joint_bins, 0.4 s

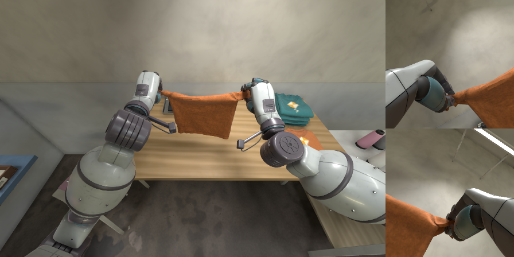R joints 42 58 -41 136 136 55 -92, 667 -201 351, 93 7 -37, 37 3 93, 0, tips 21 50 153, 31 63 155, 6 62 155. L joints 38 23 -23 139 -16 -68 36, 668 130 351, 77 0 -64, -64 0 -77, 0, tips 21 -50 153, 29 -68 155, 5 -65 154. Torso joints 489. Base. Head 0 48. Camera 189 0 672, 67 0 -74, 0 -100 0

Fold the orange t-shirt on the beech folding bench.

128 128 128 128 128 128 128 0 128 128 128 128 128 128 128 128 128 126 131 131 129 131 130 128 0 128 128 128 128 128 128 128 128 128 128 128 128 128 128 128
